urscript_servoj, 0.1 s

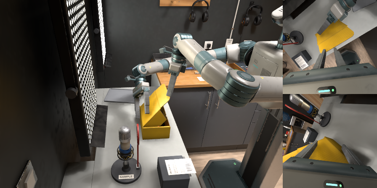R joints 73 21 -68 64 -72 66 11, 756 16 107, 1 75 -66, 36 -61 -70, 107. L joints 101 20 -82 96 -87 99 52, 619 40 255, 14 0 -99, -41 -91 -6, 34. Torso joints 746. Base. Camera 853 892 754, -9 -86 -51, -100 10 1
servoj([1.2767, 0.3647, -1.1892, 1.1116, -1.2505, 1.1585, 0.1928]) # right
rq_move(42) # right
servoj([1.7627, 0.3490, -1.4284, 1.6722, -1.5104, 1.7251, 0.9003]) # left
rq_move(187) # left
set_torso([0.746])
set_base([0.000, 0.000, 0.0000])

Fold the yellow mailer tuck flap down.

servoj([1.2736, 0.3702, -1.1900, 1.1217, -1.2525, 1.1544, 0.1979]) # right
servoj([1.7505, 0.3701, -1.4375, 1.7499, -1.5617, 1.6935, 0.9410]) # left
set_base([0.000, 0.000, 0.0001])
